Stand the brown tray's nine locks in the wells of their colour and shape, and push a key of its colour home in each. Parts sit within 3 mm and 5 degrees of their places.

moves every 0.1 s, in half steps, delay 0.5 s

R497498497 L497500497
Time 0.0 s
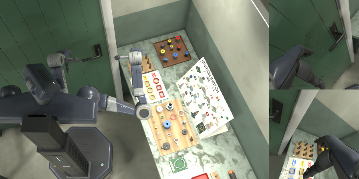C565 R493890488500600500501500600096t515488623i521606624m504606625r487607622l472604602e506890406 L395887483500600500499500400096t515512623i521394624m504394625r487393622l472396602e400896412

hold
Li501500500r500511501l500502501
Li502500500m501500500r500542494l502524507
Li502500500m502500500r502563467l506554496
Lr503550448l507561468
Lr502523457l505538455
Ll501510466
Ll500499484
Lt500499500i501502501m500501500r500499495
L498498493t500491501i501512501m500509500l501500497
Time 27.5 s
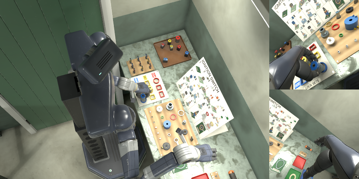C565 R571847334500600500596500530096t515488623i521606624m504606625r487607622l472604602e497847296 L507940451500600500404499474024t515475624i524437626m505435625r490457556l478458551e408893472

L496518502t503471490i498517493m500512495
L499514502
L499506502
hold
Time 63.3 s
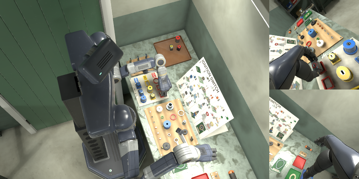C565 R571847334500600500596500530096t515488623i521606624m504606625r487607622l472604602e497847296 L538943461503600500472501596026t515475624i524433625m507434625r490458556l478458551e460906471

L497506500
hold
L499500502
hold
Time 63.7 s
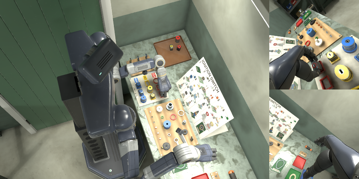C565 R571847334500600500596500530096t515488623i521606624m504606625r487607622l472604602e497847296 L538947461504600499472502596026t515475624i524433625m507434625r490458556l478458551e459906471

Lt502479494i498510497m499511496
Lt501493499i499504499m500504499
L497498500t500501500i500499500m500499500
Lt500502500i500498500m500498500
L499498502t500502500i500497500m500497500
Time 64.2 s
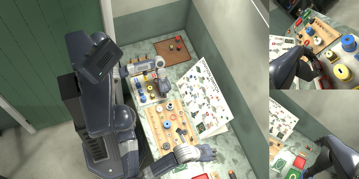C565 R571847334500600500596500530096t515488623i521606624m504606625r487607622l472604602e497847296 L538948460504600499472502596027t516475624i524433625m507433626r490457556l478458551e459906471

L499496502t500503500i500496500m500496500
L497490500t500511500i500489500m500488500r500502503l500502504
L496478502t500510500r500503504l500501503
L498466506t500507500m499492499r500500505l501502506
L505456525500494500500r500500503l501500503
L512450547500484500500r500500502l500500503
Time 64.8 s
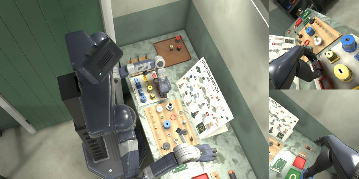C565 R571847334500600500596500530096t515488623i521606624m504606625r487607622l472604602e497847296 L538948460504600499472502596033t516478624i524430625m507431626r490457556l478458551e459906471

L520456578500472500500r500500502l500500502
L528468603499460502500t500499500r500500502
L532480614499450502500r500500502
L532488617499444502500r500500502l501500501
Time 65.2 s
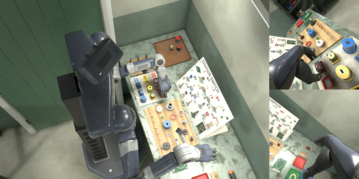C565 R571847334500600500596500530096t515488623i521606624m504606625r487607622l472604602e497847296 L538942461504600499472502596053t515487624i524420625m507419625r490459561l478460556e459906471

L532494617500442500500
L532498617500442500500e531490516
L532500617500442500500r500501501l500501501
L533502615500442500500
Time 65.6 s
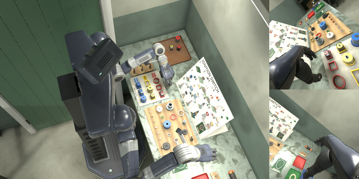C565 R571847334500600500596500530096t515488623i521606624m504606625r487607622l472604602e497847296 L544934480504600500449502586053t515488624i524420625m506419625r490459563l478460558e465905474

L532506617500442500500
L532508617500442500500
L532508617502442501500
L533508615502442501500
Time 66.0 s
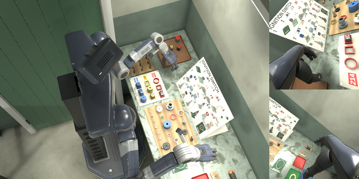C565 R571847334500600500596500530096t515488623i521606624m504606625r487607622l472604602e497847296 L551933506503600500417502556053t515487624i524420625m506419625r490459565l479460559e471903478

L533512615502442501500
L533514615500442500500
L531514605500448500500
L525512590503456500500
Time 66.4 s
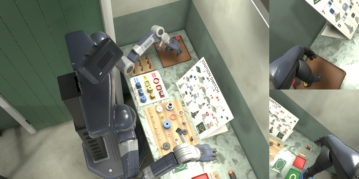C565 R571847334500600500596500530096t515488623i521606624m504606625r487607622l472604602e497847296 L559935531502600499401502515053t515487624i524420625m506419625r490460566l478461560e479899484

L517512567503468500500
L512510542503480500500
L504504520
hold
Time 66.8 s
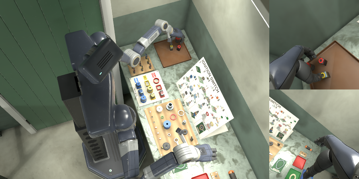C565 R571847334500600500596500530096t515488623i521606624m504606625r487607622l472604602e497847296 L567938559500600498406500467053t515487624i524420625m506419625r490460566l478461560e490889496

L498500499
L498500499500500500500
hold
L497502500t500496500i500504500m500504500
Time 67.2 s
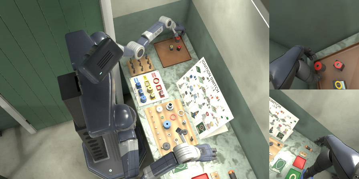C565 R571847334500600500596500530096t515488623i521606624m504606625r487607622l472604602e497847296 L570940570500600500412500452053t515487624i524420625m506419625r490460566l478461560e494882502

L498510499t500495500i500505500m500505500
L498516499i500505500
L499522502t499496500i500505500m500505500
L499526502t499496500i500505500m500504500
L497522500t500496500i500505500m500504500
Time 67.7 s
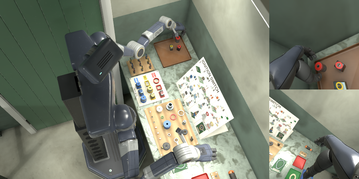C565 R571847334500600500596500530096t515488623i521606624m504606625r487607622l472604602e497847296 L570940569500600500412500452053t515487624i524420625m506419625r490460566l478461560e494882502

L497514500t500496500i500505500m500504500
L497506500t500496500i500505500m500504500
Lt500496500i500505500m500504500
Lt500495500i500505500m500504500
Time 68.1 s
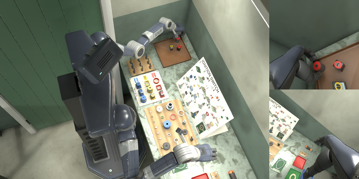C565 R571847334500600500596500530096t515488623i521606624m504606625r487607622l472604602e497847296 L570944569500600500412500452042t515482624i524426625m506424625r490460566l478461560e494882503

Lt500495500i499500500m500504500
Lt500500499m500504501
Lt500494499i499505499m500502500
Lt501483495i499511497m500506497r500500498l501499498
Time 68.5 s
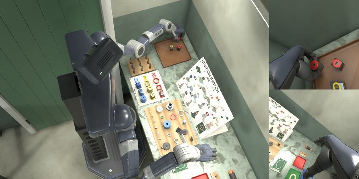C565 R571847334500600500596500530096t515488623i521606624m504606625r487607622l472604602e497847296 L570947570500600500412500452032t515477624i524432625m506430625r490460566l478461560e494881504

Lt502478494i499513497m500508496r500500497
Li499511497m500508496r500500497l501500497
L498496499t502479494i498511497m500509497r500500497l501500497
L498484499i498512497r500500497
L497466497t503478493m499509496r500500497l500500498
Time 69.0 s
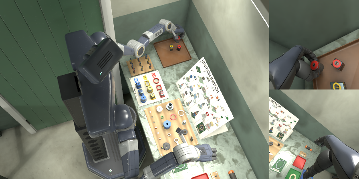C565 R571847334500600500596500530096t515488623i521606624m504606625r487607622l472604602e497847296 L570947570500600500412500452028t515476624i523433626m506433626r490460566l478461560e494881504

L492448488i498512496m499510496r500500497l500500498
L483440470t503477493l500500498
L470446443500504500500t503475491i498514495m500511495r500499497l500499498
L457456415t503472490i498515495m500512495l500499498
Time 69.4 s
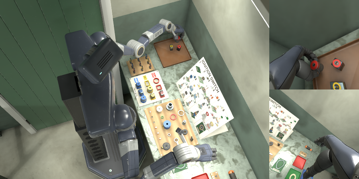C565 R571847334500600500596500530096t515488623i521606624m504606625r487607622l472604602e497847296 L570947569500600500412500452025t515474624i524435626m506434625r490460562l479461556e494881503

L448470400499506502500
L447482396499506502500r500499499l500499499
L446492394499506502500l500499499
L446498394497508500500
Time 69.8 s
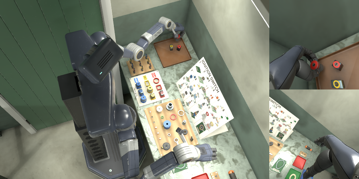C565 R571847334500600500596500530096t515488623i521606624m504606625r487607622l472604602e497847296 L569938566500600500412500452024t515474624i524435626m506434625r490460559l479461554e493886499

L446502394497508500500t504472490r499498499
L446504394500506500500
L446508394500506500500
L448512395497508500500
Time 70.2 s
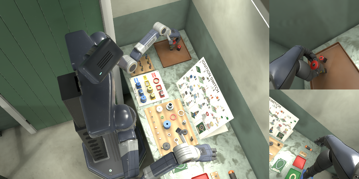C565 R571847334500600500596500530096t515488623i521606624m504606625r487607622l472604602e497847296 L557930543500600501410500456024t514473624i524435626m506434625r490459557l478459552e477901480

L448518395497508500500
L448522398499506502500
L452524409499506502500
L460524424498506499500
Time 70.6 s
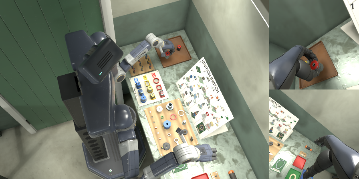C565 R571847334500600500596500530096t515488623i521606624m504606625r487607622l472604602e497847296 L547931522500600501409501460024t515473624i524435626m506434625r490457556l478459551e463905472

L472526447
L483522470499502502500
L492514488
hold
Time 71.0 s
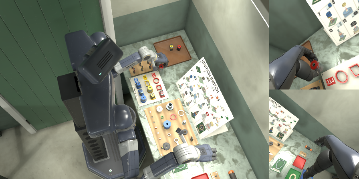C565 R571847334500600500596500530096t515488623i521606624m504606625r487607622l472604602e497847296 L536934499500600500407500464024t515473624i524435626m506434625r490457556l478459551e442906465

hold
hold
hold
hold
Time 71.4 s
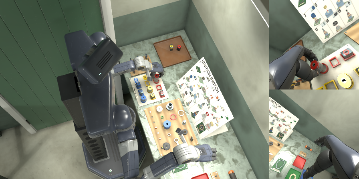C565 R571847334500600500596500530096t515488623i521606624m504606625r487607622l472604602e497847296 L530940487500600500406500467024t515473624i524435626m506434625r490457556l478459551e430903464

L497504503498498496500
L497508503497496495500
L496510502
L497512500
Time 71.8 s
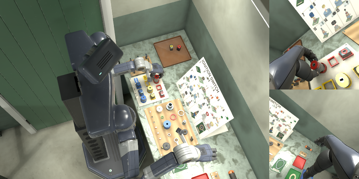C565 R571847334500600500596500530096t515488623i521606624m504606625r487607622l472604602e497847296 L530940486500600500405500467024t515473624i524435626m506434625r490457556l478459551e430903464

L497514500
L497516500
L499514502
L499512502
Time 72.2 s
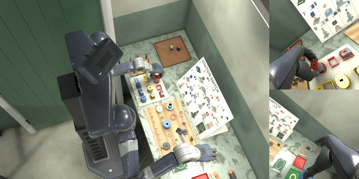C565 R571847334500600500596500530096t515488623i521606624m504606625r487607622l472604602e497847296 L530942486502600498406501466024t515473624i524435626m506434625r490457556l478459551e428903464

hold
hold
hold
Lt502486497i499508498m500507498
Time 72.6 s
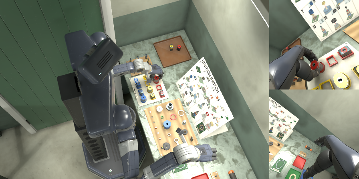C565 R571847334500600500596500530096t515488623i521606624m504606625r487607622l472604602e497847296 L530945486502600498406501466024t515473624i524435626m506434625r490457556l478459551e428903464

Lt500499500i500501500m500501500
L497498500t500501500i500498500m500499500
L497498500t500502500i500497500m500497500
L497496500t500503500i500496500m500496500
L499490502t500507500i500492500m500492500r500501502l500501501
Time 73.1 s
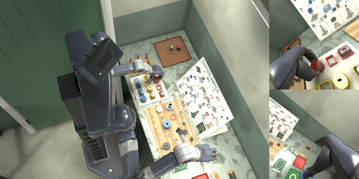C565 R571847334500600500596500530096t515488623i521606624m504606625r487607622l472604602e497847296 L530946486502600498406501466024t515473624i524435626m506434625r490457556l478459551e428903464

L499480502t500508500i499491500m500491500r501503503l501503503
L497468503m500494500r500501505l501502505
L499462507500496500500r500501503
L505462515500492500500r500499505
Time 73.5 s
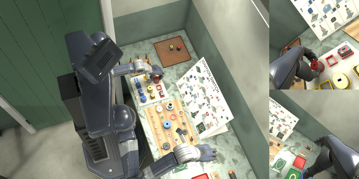C565 R571847334500600500596500530096t515488623i521606624m504606625r487607622l472604602e497847296 L530946486502600498406501466030t514476624i524432626m506431625r490457556l478459551e428903464

L523472538500486500500t501500500r500501505l500500502
L539486562500480500500
L550496583500476500500r500500502l500500502
L557500596500474500500r500500501
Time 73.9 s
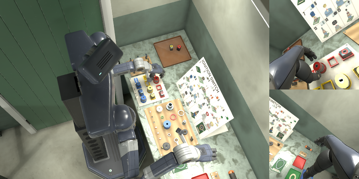C565 R571847334500600500596500530096t515488623i521606624m504606625r487607622l472604602e497847296 L530941486502600498406501465046t514484624i523423626m506422625r490459560l479461555e428903464

L563502601500474500500l501500502
L563504601502474501500
L560504602502474501500
L560506602502474501500
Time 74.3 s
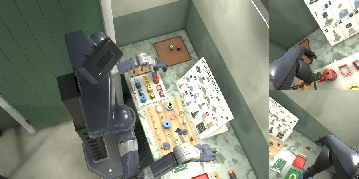C565 R571847334500600500596500530096t515488623i521606624m504606625r487607622l472604602e497847296 L538936499502600499412501452047t515484624i523423626m506422625r490460565l478461558e442906466

L563508601503474500500
L563510599501474498500
L557510591501476498500
L549510578503478500500
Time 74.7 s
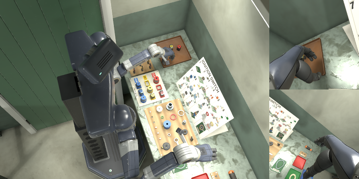C565 R571847334500600500596500530096t515488623i521606624m504606625r487607622l472604602e497847296 L551937518501600499422500437047t515484624i523423626m506422625r490460566l479461559e458906470

L534510558503484500500
L521510537501490498500
L508506518
hold
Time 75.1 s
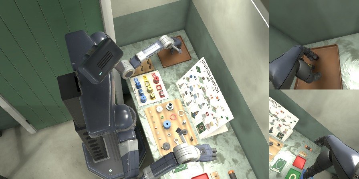C565 R571847334500600500596500530096t515488623i521606624m504606625r487607622l472604602e497847296 L565939540500600499436499423047t515484624i523422626m506422625r490460566l479461559e479900479

hold
hold
L497510500t500496500i500505500m500504500
L497520500502500501500t500495500i500506500m500505500
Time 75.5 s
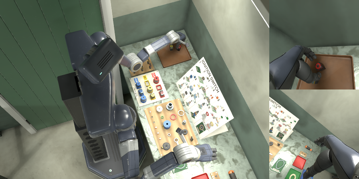C565 R571847334500600500596500530096t515488623i521606624m504606625r487607622l472604602e497847296 L572941551500600499444499417047t515484624i523422626m506422625r490460566l479461559e491892486

L497526500t500495500i500506500m500505500
L497528500t500496500i500507500m500505500
L497522500t500496500i500506500m500505500
L497514500t500496500i500507500m500505500
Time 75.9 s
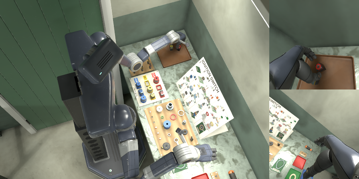C565 R571847334500600500596500530096t515488623i521606624m504606625r487607622l472604602e497847296 L572941551501600500444500417046t515484624i523423626m506422625r490460566l479461559e491892486

L497506500t500495500i500507500m500505500
Lt500495500i500507500m500505500
Lt500495500i500501499m500505500
Lt499500500m500505500
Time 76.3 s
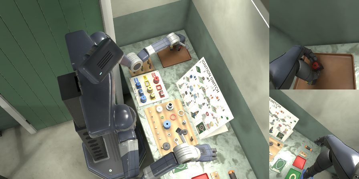C565 R571847334500600500596500530096t515488623i521606624m504606625r487607622l472604602e497847296 L572947551500600500444500417033t515478625i523431626m506429625r490460566l479461559e491892486

Lt500494499i499506499m500502499
Lt501483495i499512497m500507496r500500498l500500498
Lt503473490i498516495m500511494r500500497
L499500502t503470489i498516494m500512494l501500497
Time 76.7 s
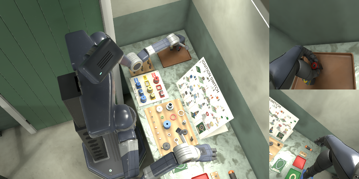C565 R571847334500600500596500530096t515488623i521606624m504606625r487607622l472604602e497847296 L572948551500600500444500417022t515474625i524438626m506435626r490460566l479461559e491892487

Li497517494m499513495r500500497
L497496500r500500497l501499497
L497484500r500500497
L496470499t504471489r500500497l500500498
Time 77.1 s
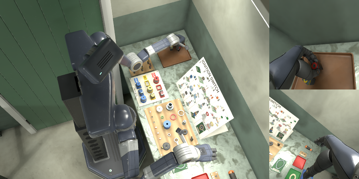C565 R571847334500600500596500530096t515488623i521606624m504606625r487607622l472604602e497847296 L572949551500600500444500417019t515472625i524439626m506437625r490460565l479461558e491892487

L490464487r500500497l500500498
L482464469500504500500
L470466443500510500500
L460468418500516500500r500499498l500499499
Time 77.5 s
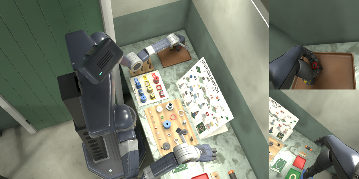C565 R571847334500600500596500530096t515488623i521606624m504606625r487607622l472604602e497847296 L572948551500600500444500417018t515472624i524440626m506437625r490460561l479460555e491892487

L451470403500522500500
L447474396499524502500
L446478394499524502500r499499499l500499499
L448480395499526502500
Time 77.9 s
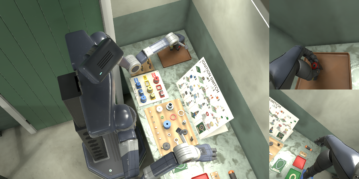C565 R571847334500600500596500530096t515488623i521606624m504606625r487607622l472604602e497847296 L569941546500600501443501418018t515472624i524440626m506437625r490460558l479460553e489894484

L446484394497526500500
L446486394497524500500t504471489r500498499
L445490392500524500500
L445496392500526500500
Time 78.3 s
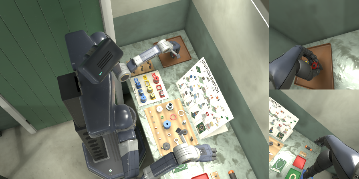C565 R571847334500600500596500530096t515488623i521606624m504606625r487607622l472604602e497847296 L559935525500600501430501428018t515472624i524440626m506437625r490459557l479459552e474903474

L448506395499526502500
L451516400499524502500
L460530424499522502500
L472542450497520500500t505471489i496518493m500512495
